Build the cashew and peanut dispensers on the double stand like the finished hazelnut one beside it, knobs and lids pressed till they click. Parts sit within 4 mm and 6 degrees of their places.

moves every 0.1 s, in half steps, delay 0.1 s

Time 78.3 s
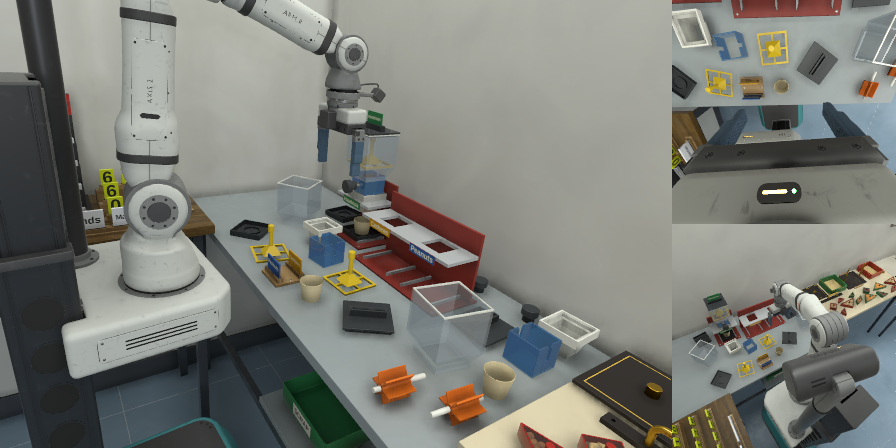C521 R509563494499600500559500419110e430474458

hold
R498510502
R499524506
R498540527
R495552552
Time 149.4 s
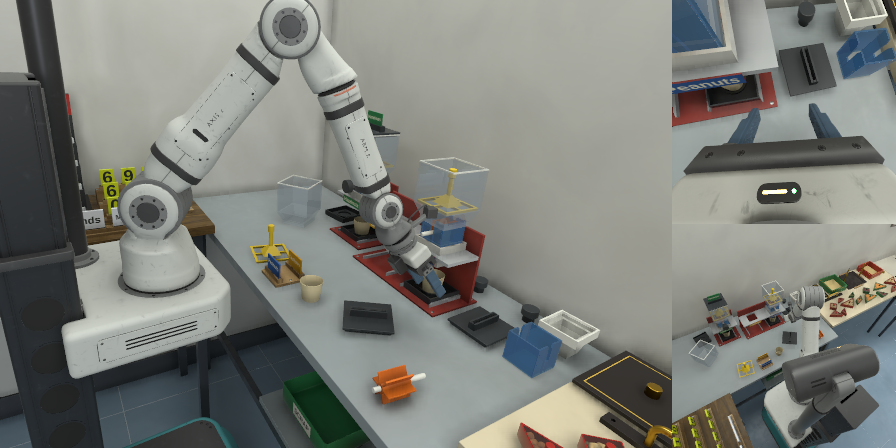C521 R567621473555583510540485410066e486494462

R577498428481508542500
R582500456489502540500
R581500488494496537500
R574504528502488536500
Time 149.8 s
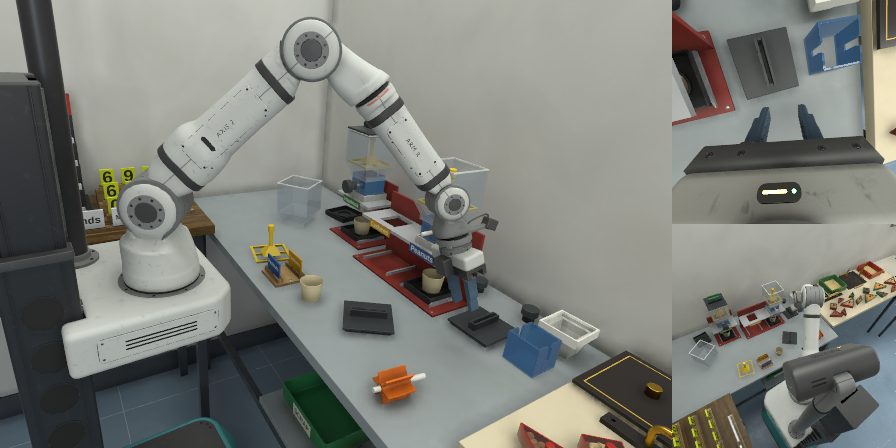C521 R583621459527596495542483411040e497504459

R560508557506482534500
R539520562506484525500
R521530551505488515500
R509528529501492508500
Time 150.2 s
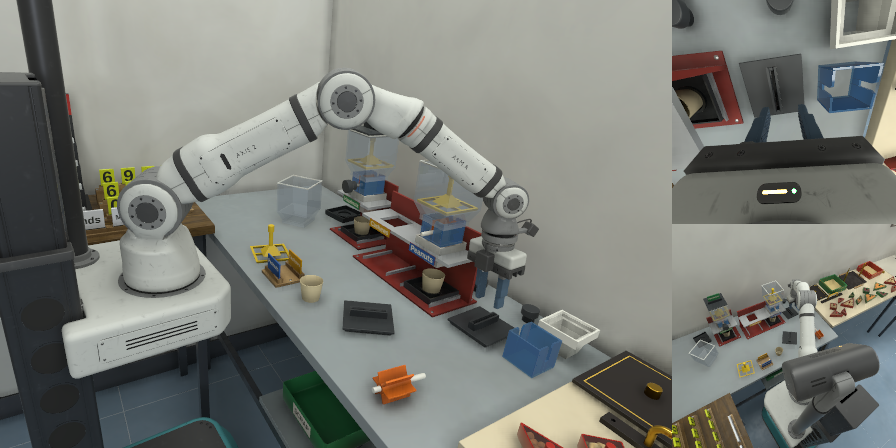C521 R596623468503600499553498415040e511523463

R504522510
R500514502500500500500
hold
hold
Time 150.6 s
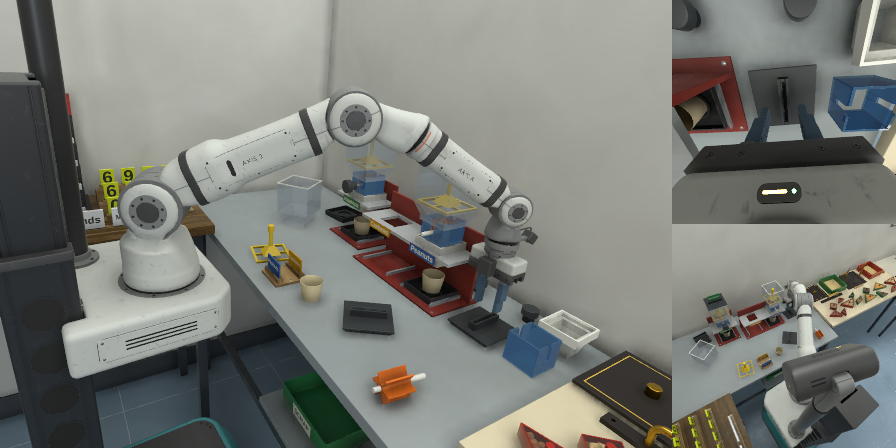C521 R597629472499600500556500417040e515529465

hold
R500512498
R499528496
R499540496
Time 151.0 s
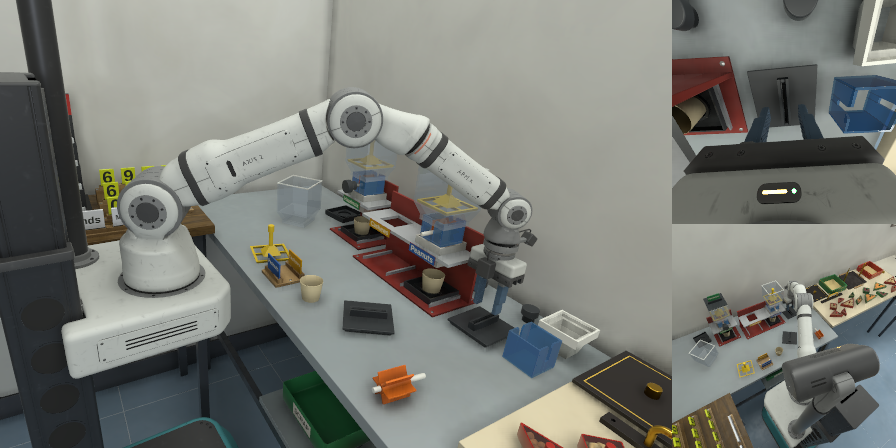C521 R597630472499600500556500417040e515530465

R500544498
R500536500
R500522500
R500510500
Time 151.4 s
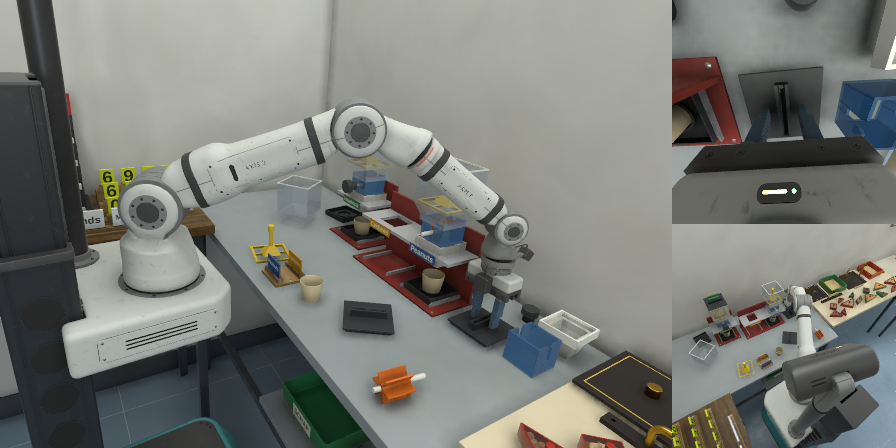C521 R597639472499600500556500417040e517534464

hold
hold
R500498500500500500460
hold
hold
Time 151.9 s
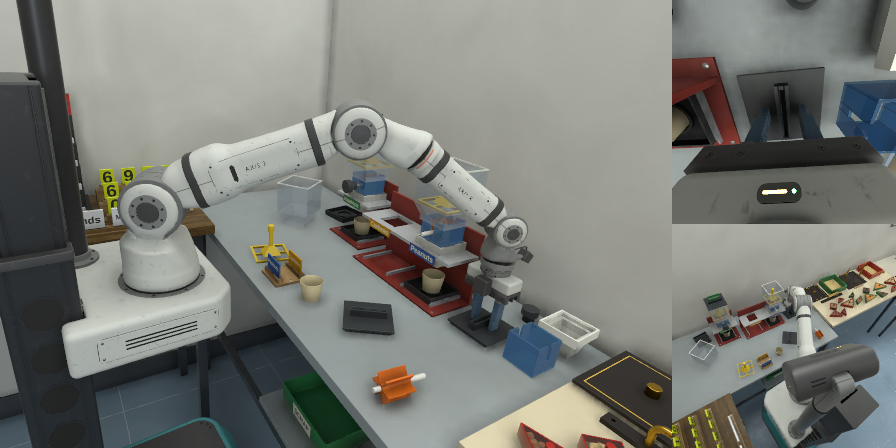C521 R597639472499600500556500417040e517535465

hold
hold
hold
hold
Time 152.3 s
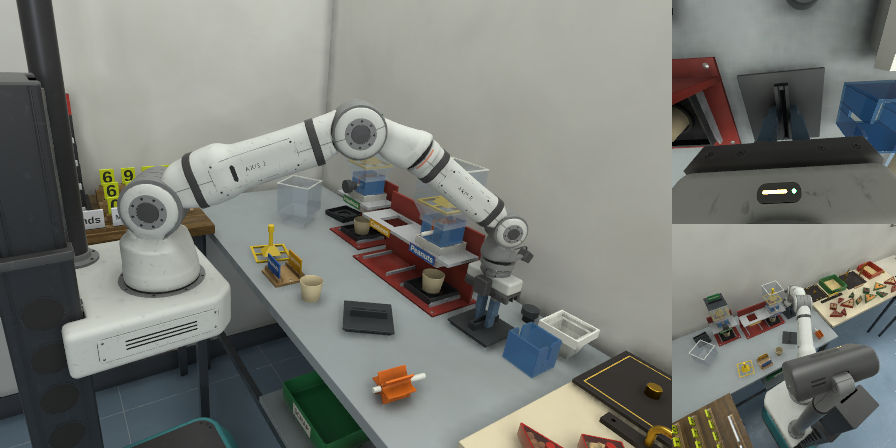C521 R597639472499600500556500417016e517535465

hold
R498480498
R498456498
R498430500
R498416500
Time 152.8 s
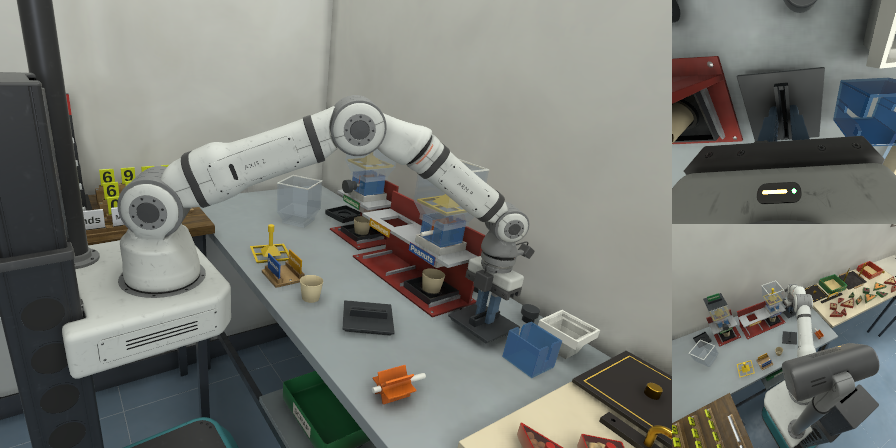C521 R597635471499600500556500417016e516532464

R498404500
R496394499
R493386497
R491380497
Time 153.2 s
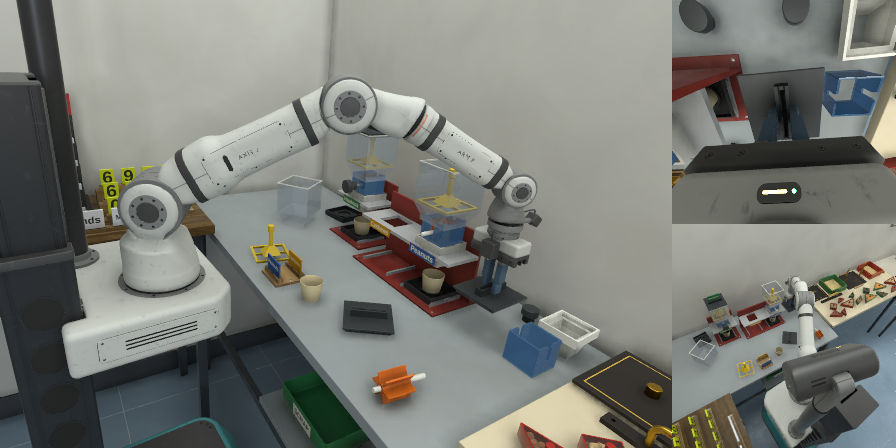C521 R597615471499600500556500417016e511522464

R489378498
R487378496500502500500
R481380495500512500500
R477380496500526500500
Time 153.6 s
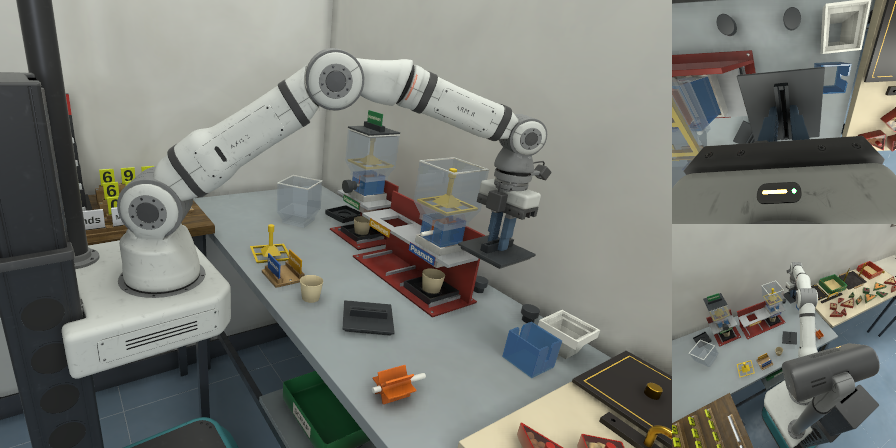C521 R595589471500600500556500417016e504512463

R471382495500546502500
R466386493500564502500
R454392494500572500500
R441402498500572500500
